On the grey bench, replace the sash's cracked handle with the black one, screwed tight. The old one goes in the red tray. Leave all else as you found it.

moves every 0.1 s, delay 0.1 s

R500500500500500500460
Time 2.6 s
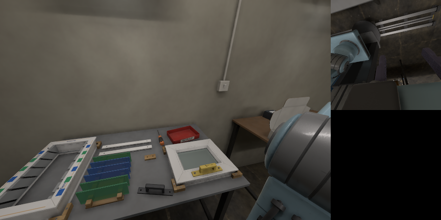C524 R619592311499600499598501521072e548528273

R498501502500505500460
R495502505500514500460
R491504508500524500460
R488506511500533500465
R487507513501539500500
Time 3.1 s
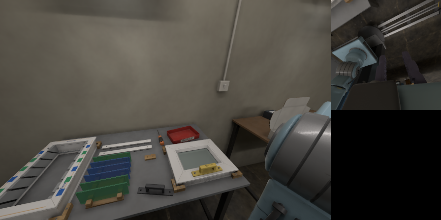C524 R616594314499600499600501494027e548528272

R486507514501541500500
R487507513500542501500
R487507513500542501500
R487507513500542500500
R488506512500541500500
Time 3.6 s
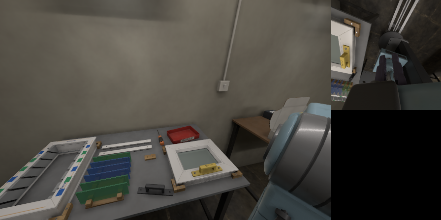C524 R609598321499600500567501426013e547528272

R488507512500542500500
R488507512500541501500
R488506512501542501500
R488507512501541500500
R487507510500540500500
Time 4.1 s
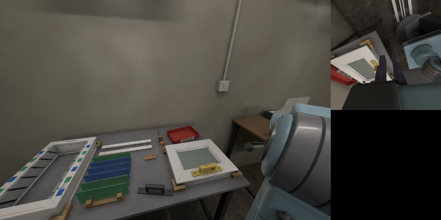C524 R602601328500600501494501400013e546528273

R486507511500541501500
R484509513500540501500
R481510515500539500500
R478511517500538500500
R475513519500537500500
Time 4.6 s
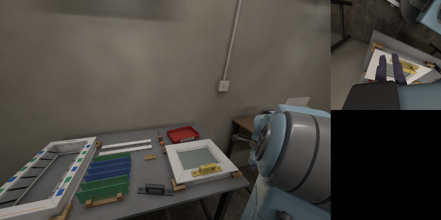C524 R594606335500600500428500431013e545528274

R473514520500537501500
R471514521501537501500
R471513521501536500500
R475512518500532500500
R480510514500525501500
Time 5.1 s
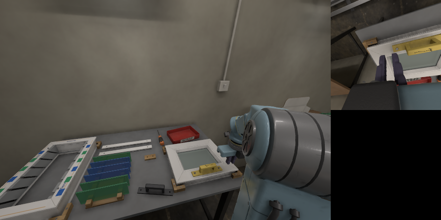C524 R578614347501600499400501496013e544529281

R486507509501517501500
R491504506500511500500
R496502503500506500500
hold
hold
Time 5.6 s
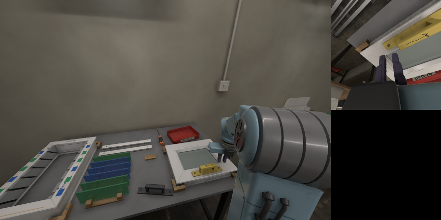C524 R573616350500600500401500516013e543529283

hold
hold
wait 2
R499507501500506500500
R498515502500511500500
R498522501500509500500
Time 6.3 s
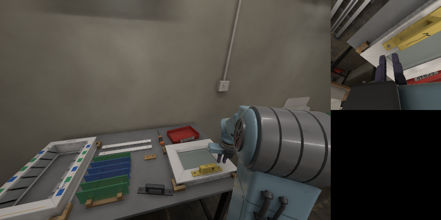C524 R573618350500600500402500521013e543529284

R499525500
R500521500
R500514500
R500507500
hold
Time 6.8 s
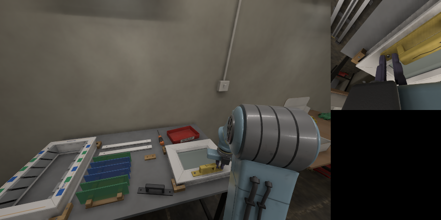C524 R573629350500600500404500527013e543530290

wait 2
R500500500
R499502500
R499504500
R500505500
R500500500
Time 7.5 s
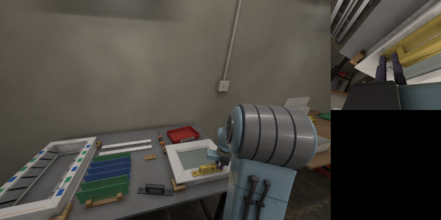C524 R573629350500600500404500527013e543531291

hold
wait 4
R499500500500493500487
R499500501500483500500
R499500501500468500500
R499500502500455500500
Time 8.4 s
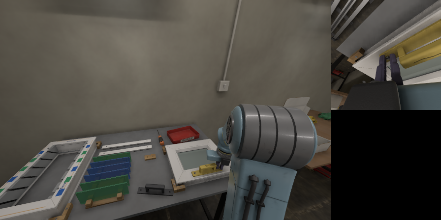C524 R572629351500600500401500515008e543531291

R499500502500449500500
R499500502500448500500
R498500502500449499500
R498500502500448499500
R497500501500449500500
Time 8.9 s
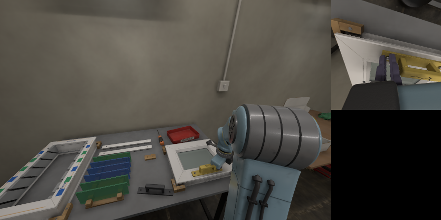C524 R572629351500600500428500431007e545531291

R497500501500449500500
R497500501500449500500
R497500500500448499500
R497500500500449499500
R497500499499450500500
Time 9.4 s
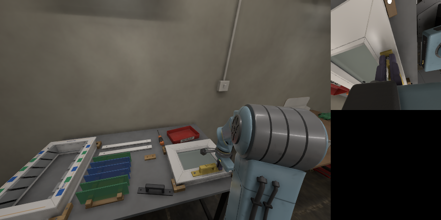C524 R571629352500600500517500401007e546531290

R498500499499449500500
R498500498500449499500
R498500498500450499500
R499500498500451500500
R499500498500451500500
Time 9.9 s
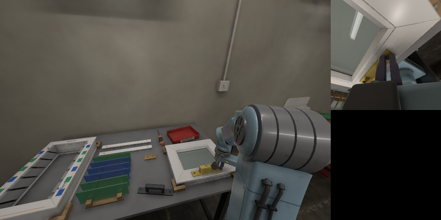C524 R570629351500600500590500457007e547530289

R500500497500451499500
R500500497500451499500
R501500498500451499500
R501500498500451499500
R502500498500452499500
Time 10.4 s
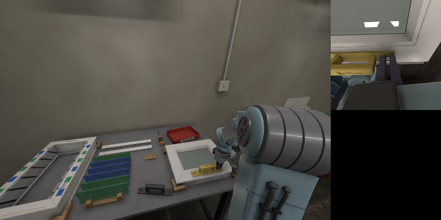C524 R570629351500600500584500555007e548530288

R502500498500451499500
R502500499500452499500
R502500499500452499500
R503500500499451500500
R503500500499454500500
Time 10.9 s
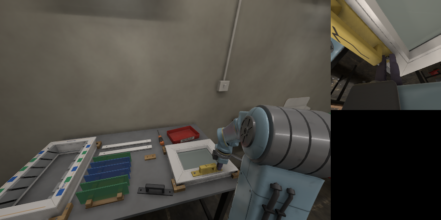C524 R571629350500600500507500600007e549530287

R502500500500462500500
R502500500501479499500
R501500500
R501500500500500500500
hold
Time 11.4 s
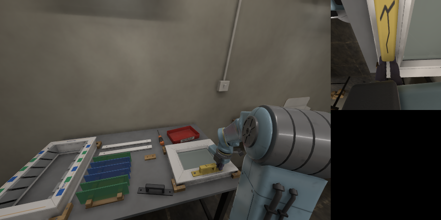C524 R572629350500600500463500593007e550530287

hold
R501500500500508500510
R500499500500518500505
R499499499500531500500
R498500498500543500500
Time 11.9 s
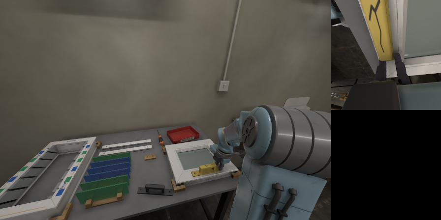C524 R571629350500600500481500598016e549530287

R497500499500548500500
R498500500500549500500
R498500501500550501500
R498500502500549501500
R498500502500549500500
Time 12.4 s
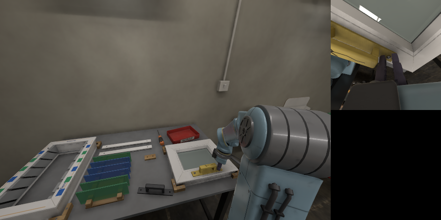C524 R570629350499600500572500569013e548530287

R498500502500549500500
R499500502500549500500
R500500503500550500500
R500500503500549501500e502501502
R500500503500549501500
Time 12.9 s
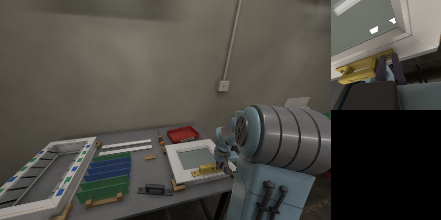C524 R570629351500600500600500492013e547530288

R501500503500550500500
R501500503500550500500
R502500502500552501500
R502500501500551501500
R502500501500551500500
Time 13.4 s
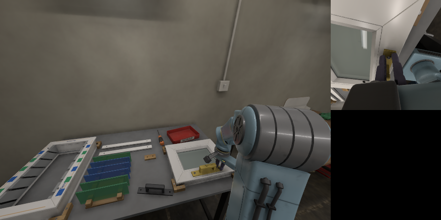C524 R570629352500600500551500414013e547531290

R503500501500550500500
R503501500500551501500
R503500499500552501500
R503500499500551500500
R503500499500551500500
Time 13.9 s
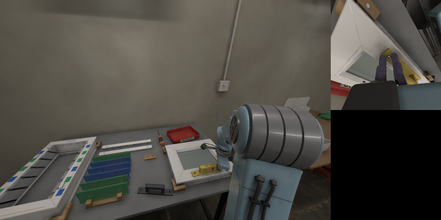C524 R572629352500600500459500409013e545531291

R502500498500552501500
R501500498500551501500
R501500497500552500500
R501500497500550500500
R499500498500546500500
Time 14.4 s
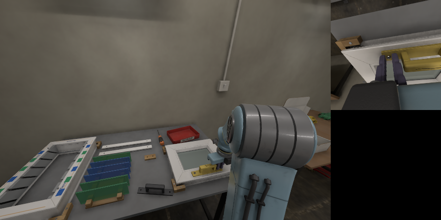C524 R573629351500600500401500483013e544531291

R498500499500537500500
R499500499500520500500
R500500499
hold
hold
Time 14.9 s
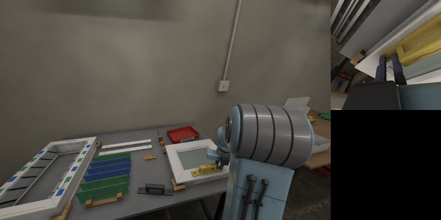C524 R572629351500600499404500527013e543531291

R500500501501492500487
R499500501501483500500
R499500501500468500500
R500500501499455500500
R499500501500450499500
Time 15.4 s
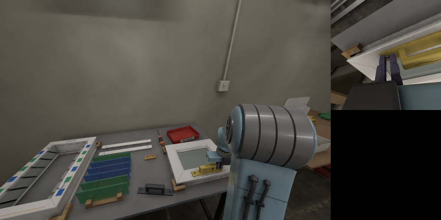C524 R572629351500600500402500482008e543531291

R499500501500449499500
R499500501499448500500
R499500501499450500500
R499500501500449499500
R499500501500449499500
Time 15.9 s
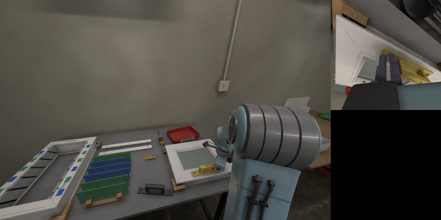C524 R572629352500600500450500413007e544531291

R499500500500448499500
R499500500500448499500
R499500500500449499500
R499500500500449499500
R499500499500449499500
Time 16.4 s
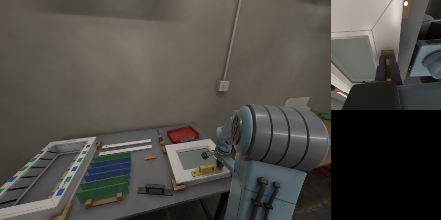C524 R571629352500600500544500410007e546531290

R499500499500449499500
R499500499500450499500
R500500499500450499500
R500500499500451499500
R500500499500451499500
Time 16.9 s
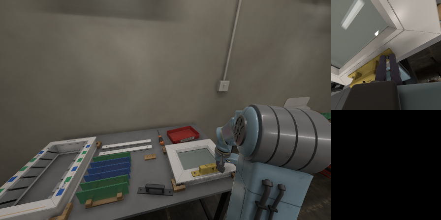C524 R570629351500600500599500484007e547530289

R500500499500451499500
R501499499500450500500
R501499499500450500500
R501499499501451500500e505499496
R501500499501451500500
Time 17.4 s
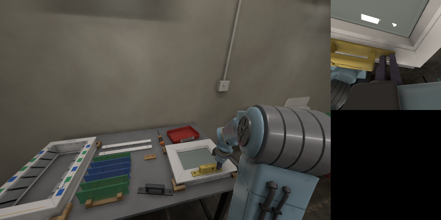C524 R571629350500600499572501570007e548530288

R501499500500451499500
R501499500500451499500
R501499500500452500500
R501499500500454500500
R501499500500462500500
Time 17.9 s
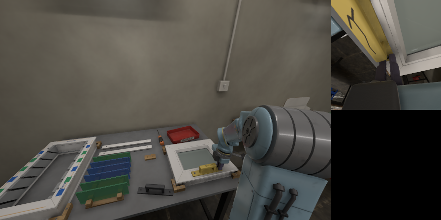C524 R571629350500600500489500599007e550530287

R500500500500480500500
R500500500
hold
hold
R500500500500508500510
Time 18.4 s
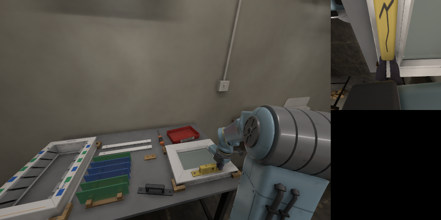C524 R572629350500600500463500593007e550530287

R499500499500517500505
R498500499500530501500
R498500498500543501500
R498500499500548500500
R498500500500549500500
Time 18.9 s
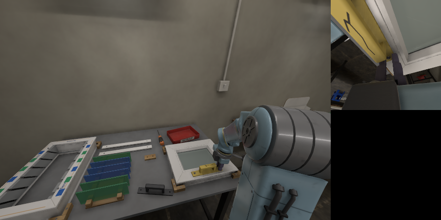C524 R571629349500600500515500599013e549530287

R497500501500550500500
R498500501500550500500
R498500502500549500500
R499500503500550500500
R499500503500549501500
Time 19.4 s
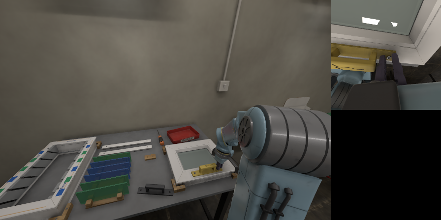C524 R570629350500600500588500547013e548530287

R499500502500549501500
R500500503500549500500
R501500503500549500500
R501500503500551500500
R501500502500551500500
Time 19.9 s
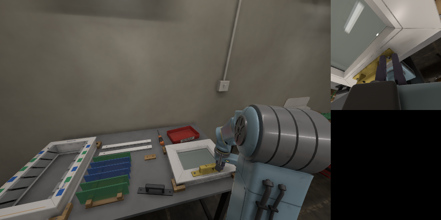C524 R570629352500600500586500449013e547530289

R502500502500552501500
R503500502500550501500
R503500501500552500500
R502500500500551500500
R502500500500551500500
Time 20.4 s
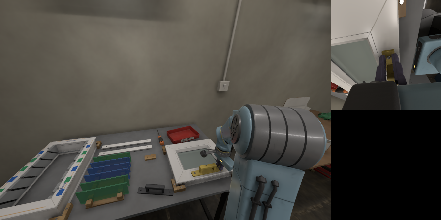C524 R571629352500600500515500401013e546531290

R503500500500551501500
R503500499501551501500
R503500498500552500500
R502500498500552500500
R501500498500552501500e501500499
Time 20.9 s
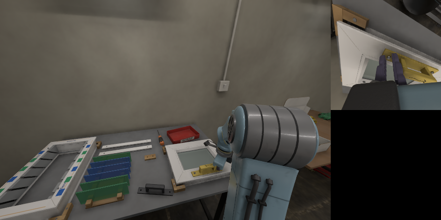C524 R572629352500600500427500431013e544531291

R501500497500551501500
R501500497500551500500
R499500498500547500500
R498500499500538500500
R499500499500521500500
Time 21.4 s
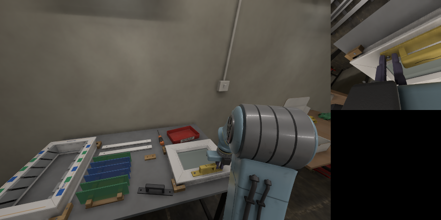C524 R573629351500600500401500516013e544531291

hold
R500500500
hold
R500500500500498500487
R500500501500491500500
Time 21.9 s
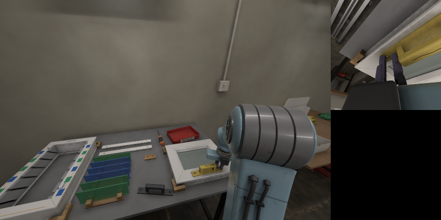C524 R572629351500600499403500526009e543531291

R500500501500480500500
R500500501500465500500
R500500502500454500500
R499500502500450500500
R499500502500450500500
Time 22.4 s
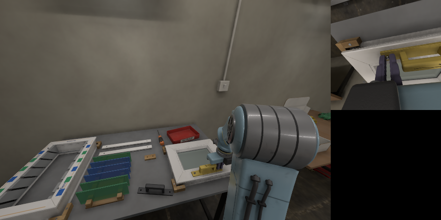C524 R572629351500600500408500461007e544531291

R499500502500448499500
R499500501500449499500
R499500501500449500500
R498500501500449500500
R498500501500449499500
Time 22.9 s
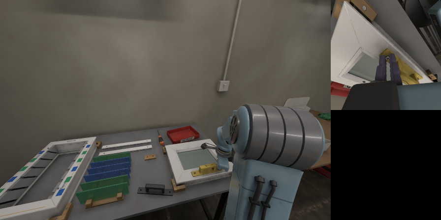C524 R572629352500600500482500402007e545531290

R498500500500449499500
R498500500500448500500
R498500499500448500500
R498499499500448499500
R499499499500449499500
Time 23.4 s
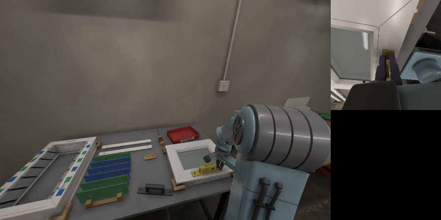C524 R571629351500600500570500429007e546530289

R499499499500450500500
R499499499500450500500
R500499498500450499500
R500499498500450499500
R500499498500452500500
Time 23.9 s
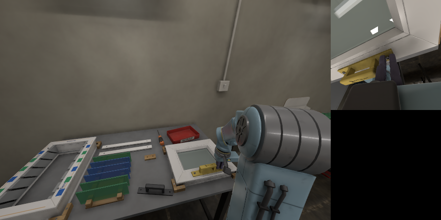C524 R570629351500600500600500506007e547530288

R500499498500451500500
R501499499500450500500
R501499499500451499500
R501499499500450499500
R501499499500452500500
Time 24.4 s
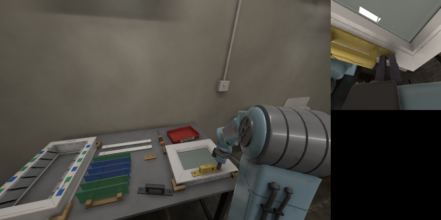C524 R571629350500600499547500588007e548530287

R502499500500451500500
R502499500500453500500
R502499500500455500500
R501499500500466500500
R501499500500483500500
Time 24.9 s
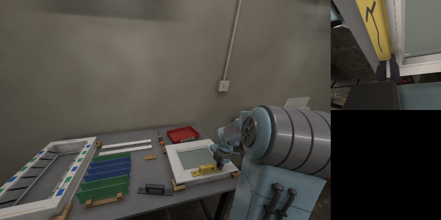C524 R572629350500600500467500595007e549530287

hold
hold
hold
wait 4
R500499499500507500510
R500499499500517500505
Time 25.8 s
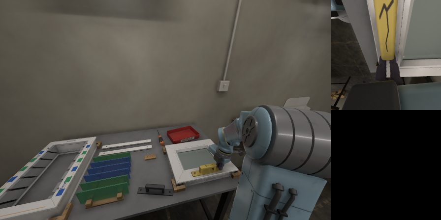C524 R572629350500600500465500594007e550530287

R499499499500531500500
R498500499500543500500
R497500499500548500500
R497500500501549500500
R498500501501549500500
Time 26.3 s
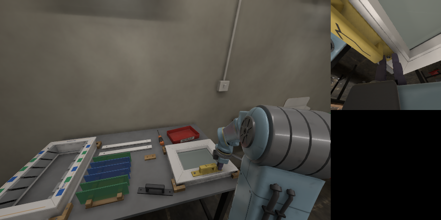C524 R571629349500600500534500594013e548530287

R498500501500548501500
R498500502500548501500
R498500502500549500500
R499500502500549500500
R500500503500549501500e502501502
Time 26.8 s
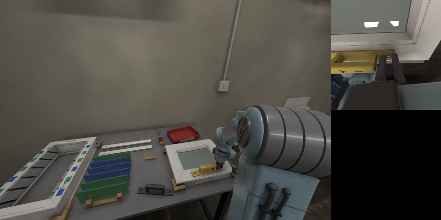C524 R570629350500600500596500529013e547530287

R500500503500549501500
R500500503500550501500
R500500503500550500500
R502500502500551500500
R502500502500552501500
